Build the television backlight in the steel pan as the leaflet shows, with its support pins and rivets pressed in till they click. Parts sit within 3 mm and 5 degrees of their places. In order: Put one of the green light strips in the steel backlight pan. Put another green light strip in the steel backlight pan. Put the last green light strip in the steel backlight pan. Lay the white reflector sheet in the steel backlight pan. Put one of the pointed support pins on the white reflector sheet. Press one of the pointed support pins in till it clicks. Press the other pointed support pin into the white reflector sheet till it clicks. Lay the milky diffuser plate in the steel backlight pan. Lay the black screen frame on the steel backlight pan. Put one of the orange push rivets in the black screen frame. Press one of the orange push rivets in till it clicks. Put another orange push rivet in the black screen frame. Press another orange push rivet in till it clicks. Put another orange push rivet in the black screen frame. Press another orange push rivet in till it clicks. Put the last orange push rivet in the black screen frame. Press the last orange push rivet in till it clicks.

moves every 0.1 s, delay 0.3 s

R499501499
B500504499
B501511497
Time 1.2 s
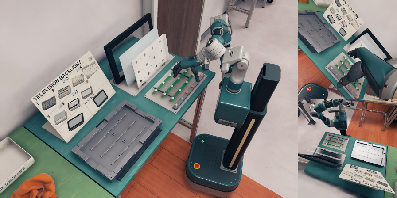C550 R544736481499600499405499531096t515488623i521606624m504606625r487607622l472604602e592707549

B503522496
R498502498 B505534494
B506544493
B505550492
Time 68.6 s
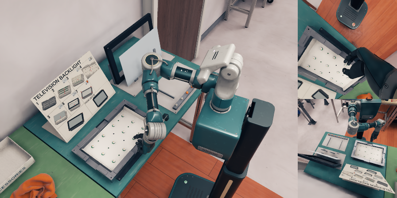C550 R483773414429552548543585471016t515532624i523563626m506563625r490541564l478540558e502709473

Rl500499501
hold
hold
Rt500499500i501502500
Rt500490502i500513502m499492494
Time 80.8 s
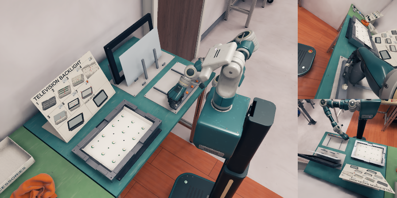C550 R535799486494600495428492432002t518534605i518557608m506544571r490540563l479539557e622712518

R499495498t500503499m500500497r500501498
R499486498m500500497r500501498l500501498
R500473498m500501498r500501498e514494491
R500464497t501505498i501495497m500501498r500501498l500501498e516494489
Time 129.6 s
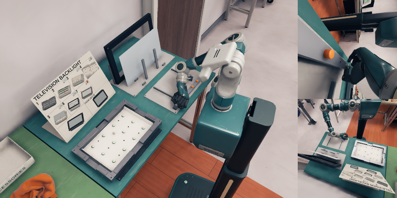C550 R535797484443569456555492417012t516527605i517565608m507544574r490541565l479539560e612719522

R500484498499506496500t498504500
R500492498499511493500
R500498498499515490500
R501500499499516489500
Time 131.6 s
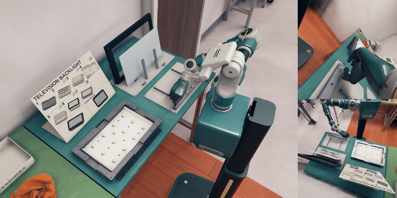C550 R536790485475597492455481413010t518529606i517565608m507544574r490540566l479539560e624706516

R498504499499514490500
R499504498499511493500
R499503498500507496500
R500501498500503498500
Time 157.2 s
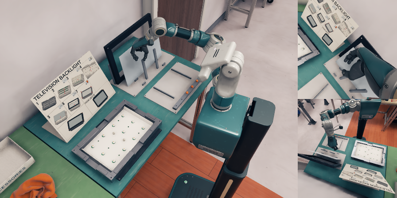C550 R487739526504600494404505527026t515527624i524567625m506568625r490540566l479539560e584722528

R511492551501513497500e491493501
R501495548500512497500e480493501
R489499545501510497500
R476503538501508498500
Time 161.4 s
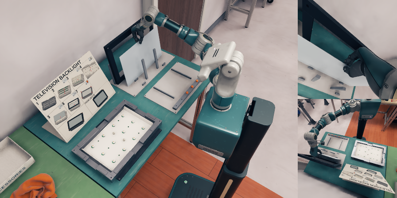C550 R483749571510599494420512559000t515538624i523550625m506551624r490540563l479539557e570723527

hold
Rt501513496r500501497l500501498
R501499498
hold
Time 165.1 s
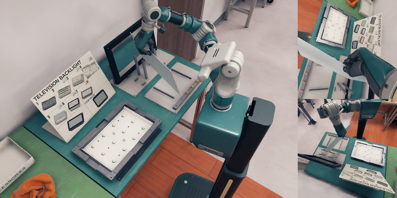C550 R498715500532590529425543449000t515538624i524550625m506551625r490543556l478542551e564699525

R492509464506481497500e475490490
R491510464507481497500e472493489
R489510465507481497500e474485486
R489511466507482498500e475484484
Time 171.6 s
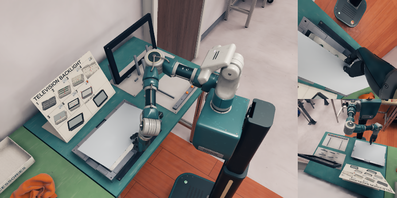C550 R477780419428555543543583466000t515540623i524551626m507552625r490543556l478542551e505711481

R499513499
R500517499
R500517499
R499517499
R499515499
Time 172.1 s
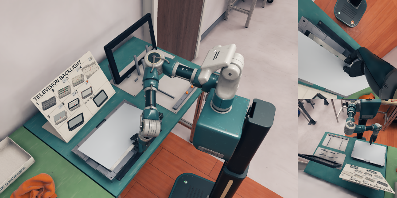C550 R477782419428555543543583466000t516540623i524552626m507552625r490543556l478542551e505713480

R499510500
hold
hold
R498501500
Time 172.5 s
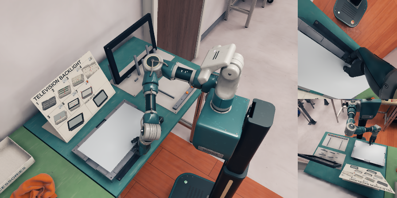C550 R478789419428555543543584466000t516540623i524553626m507553625r490543556l478542551e504717479

Rt502508498i498492498m499493497
R498501500501501500500t501503499i499497499m499498499
R498501500501503499500t500499500i500499500m500501500
R497501501501503499500t500499500i500502500
R497500501501503499500t500499500i499501499m500502500
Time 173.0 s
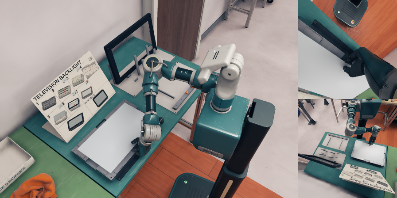C550 R478790418428554543543584466000t516540623i525555627m507553626r490543556l478542551e504717479

R497500501501503499500t500498500i499500499m500503500
R498500500501503499500t500497500i499502499m500503500
R503501496501502499500i500503498
R510501492501501500500t501499499i500504498
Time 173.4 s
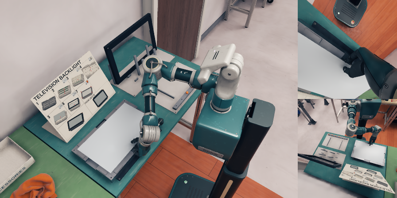C550 R478790419431555547542584465004t515537624i525557627m507555625r490543556l478542551e503717478

R515502488t501501499i501505497m500502500
R517502487t500502500i500501500
R517502487t500503500i500498500m501503500e497509491
R516502488e499519494
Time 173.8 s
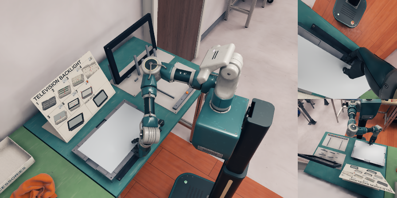C550 R479790417432555549542584465008t516534623i524559626m507556625r490543556l478542551e502718476

R514500489t500500501i500501500m500502500r500498503l500499504e501525497
R512497491t499498501i500501500m499501500r500499503l500499503e502523497
R506494495r500498506l501498505
R499493500m499500500r500499504l500500503
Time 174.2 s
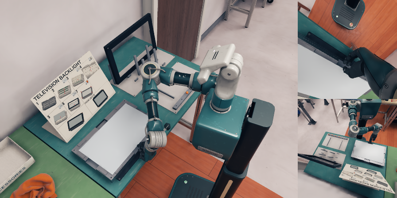C550 R486790412432555549542584465006t516537623i524558625m508559625r490543556l478542551e501722472

R493495505t500499500l500501503
R490498508r500500502l500500502
R489500508r500500502
R489501508r500500502
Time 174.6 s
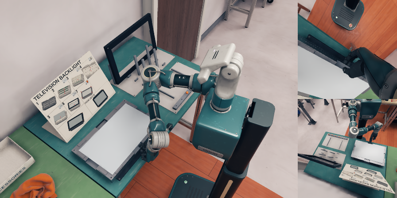C550 R488787411432555549542584465009t515535624i524560625m507560625r490541562l478540556e502728472

R489502507r500500502l501500501
R490501507
R494501504
R498501501r500499501l500499501
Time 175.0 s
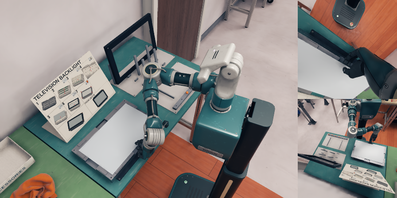C550 R483787415432555549542584465010t515535624i524560625m506560625r490541564l478540558e503726475

Ri499500500
hold
R501499499t500496501i499503500m500504501
R503491497t500490501i500510500m500511501
R505480494t500486500i500515500m500516500
R505466494t500483500i500517500m500516500
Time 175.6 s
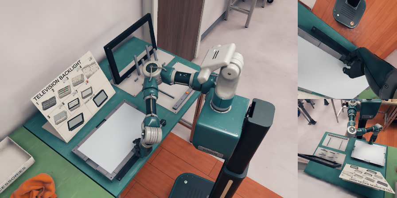C550 R481787416432555549542584465010t515535624i524560625m506559625r490540566l478539559e504726477

R502455497i500511500m500511500
R499448500
R498446502e503453502
R498446502e506446503
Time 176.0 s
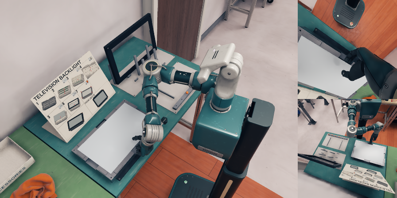C550 R482779415432555549542584465039t515521625i523575626m506575625r490540566l478539559e503722476

R498448501e510443502
R499459500e510457502
R499471500e507474501
R499485500
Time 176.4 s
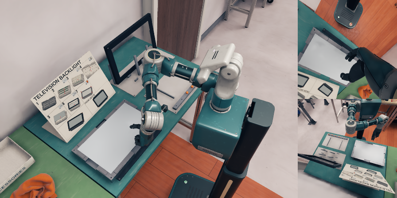C550 R481757416432555549542584465051t515514625i523580625m506580626r490540566l478539559e504705477

hold
hold
hold
hold
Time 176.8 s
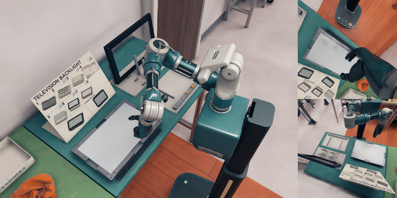C550 R481744416432555549542584465051t515514625i523580625m506580626r490540566l478539559e507693478

hold
Rt500499500
Rt500497500i499504501m499495498
Rt500489501i497513501m499479488
Rt500481500i495519500m499466469
Rt500479498i494517498m500471460
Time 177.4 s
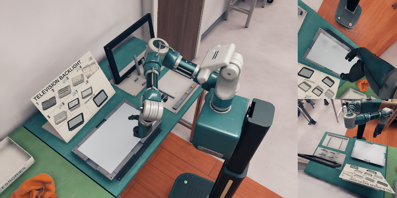C550 R480744416432555550542584465052t515513625i523580626m506580625r490540566l478539559e507693478

Rt500485497i495512497m501485467
Rt500492498m501498481
Rm501500491
hold
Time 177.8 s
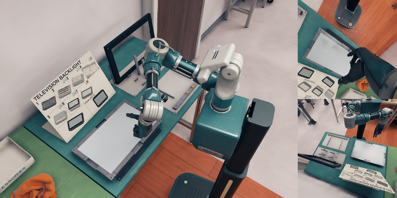C550 R480744416432555549542584465065t515493624i517601625m505544588r490540566l478539559e507693478

hold
R500501500500501500500
R498501501499503501500
R494500504497506504500
R489500506495509506500
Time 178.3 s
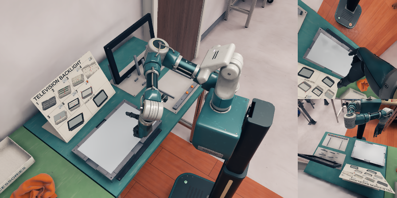C550 R480744416432555549542584465072t515487623i516605624m507544575r490540566l478539559e507693478

R485500510492513509500
R481500514490518511500
R477499518488522514500
R474498523486525516500
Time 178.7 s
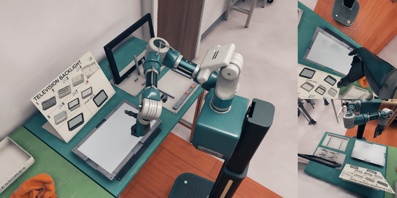C550 R478744418434554552535584459072t515487623i516605624m507543575r490540566l478539559e508694480

R471498528484527518500
R469498533483529519500
R467497539481531521500
R466496545480533523500
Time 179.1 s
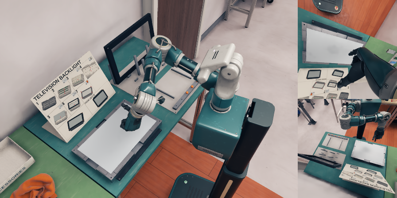C550 R469743426441552562505579439072t515487623i516605624m507543575r490540566l478539559e511696487

R467496552478534525500e526516531
R469496558478534527500e530516532
R472494565478534529500e533515531
R476494570478533530500e536516530
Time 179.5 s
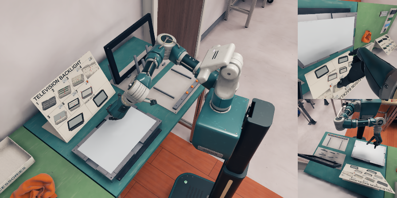C550 R454742445458557571449550430072t515487623i516605624m507543575r490540566l478539559e521704502

R481492575479531532500e540516529
R488492579481529533500e541515526
R495491581482526533500
R503491581484523533500e545514522
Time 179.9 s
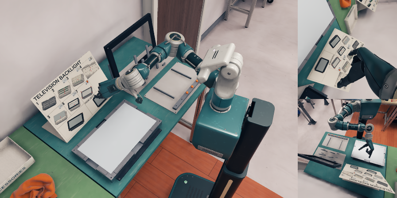C550 R444740468467564569413508451072t515487623i516605624m507543575r490540566l478539559e531709512

R510492580486520532500
R517489577489516532500e548510515
R523491573491513530500e548507512
R529491567493510528500e548504509
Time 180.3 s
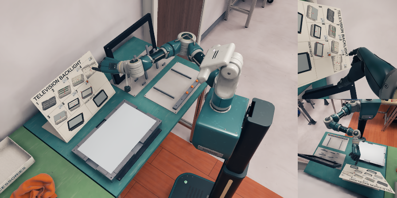C550 R440736501462567564410458491072t515487623i516605624m507543575r490540566l478539559e548716522

R533493561495507525500e547506506
R536493554497504522500e545505503
R537495547498502520500e543502501
R537496541498501517500e541500499
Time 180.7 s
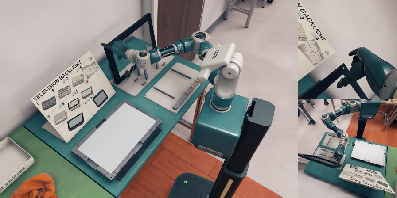C550 R448732532448558563435426515072t515487623i516605624m507543575r490540566l478539559e568720527

R537498535498499514500e538500497
R536498530499498511500e535497496
R534500525500497508500
R531502520499497506500
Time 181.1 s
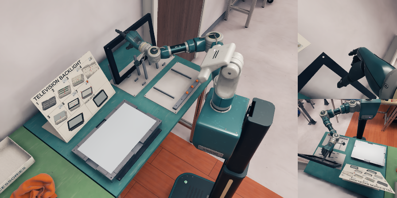C550 R464729555435543563461410521072t515487623i516605624m507543575r490540566l478539559e589721528

R528503516499498505500
R525502512499498504500
R521503510499498502500
R516502507499498501500
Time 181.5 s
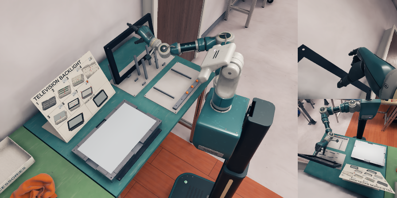C550 R476729564429537560469407521072t515487623i516605624m507543575r490540566l478539559e599720526

R512502504
R508501502500499501500
hold
hold
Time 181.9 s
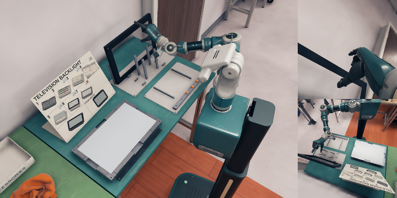C550 R485730569426536557472407522072t515487623i516605624m507543575r490540566l478539559e608719524

hold
hold
hold
R501499498
hold
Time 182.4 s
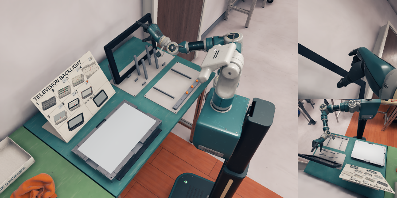C550 R486730570425535557472406521072t515487623i516605624m507543575r490540566l478539559e608719524

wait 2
Rt500507502i499494502
Rt500512502i499487502
Rt500515501i500484499
Rt500511497i500489496
Rt500509492i500492489
Rt500510486i501490484
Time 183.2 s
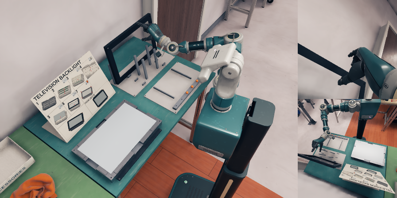C550 R486730570425535557472406521058t515497625i515595626m507543575r490540566l478539559e608719524

Rt501510485i500496492
Rt500505491i500497493
Rt500502498i500499500m500500499
Rt500503500i501496498m500500498r500501498l501500499
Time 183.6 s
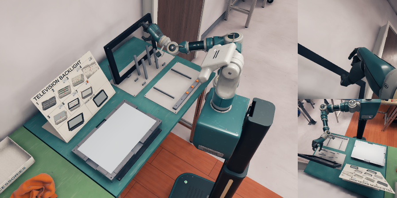C550 R486730570425535557472406521035t515512614i516579611m507543575r490540566l478539559e608719524

Rt500500499i500500499m499500500r500501500l501500500
Rt500503499i500498499m500500499r500500499
Rt500505499i500495499m500500497r500500497l500500498
Rt500500499i500500499m500500501r500500501l500500501
Rm500500502l500500501
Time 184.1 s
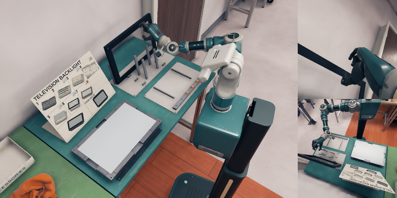C550 R486730570425535557472406521029t516516608i516578609m506543574r490541565l479539559e608719524

hold
R493503503
R485507509
R474513515500499500500
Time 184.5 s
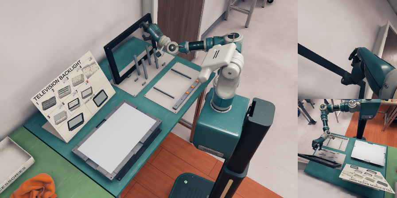C550 R486730570425535557472406521027t516518607i516576608m506543574r490540566l479539559e608719524

R469515519
R470515519
R476512517
R483509512500500500500
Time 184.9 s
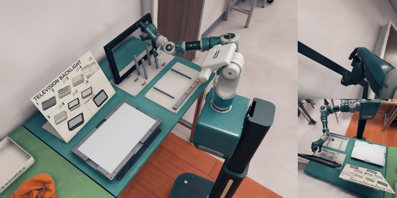C550 R481733574425535556472406521029t516516607i516577608m506544574r490540566l479539560e602720526

R487506508
R493503504
R497501501
hold
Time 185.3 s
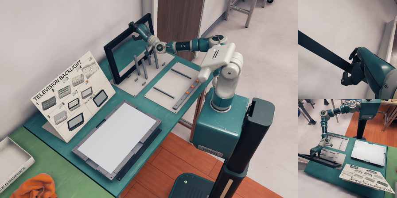C550 R470738581425535556472406521029t516516607i516577608m506544574r490540566l479539560e590725527

hold
hold
Rt501504500i501496500
R501501499t501505500i501495500
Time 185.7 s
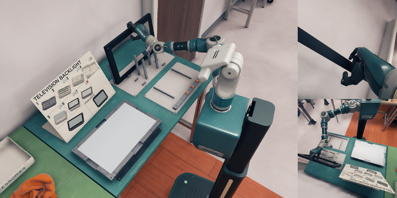C550 R467739583425535556472406521029t516516607i516577608m506544574r490540566l479539560e587726528

Ri501495500
Rt500503500i500495500
Ri500495500
Rt500502499i500495500
Ri500501500
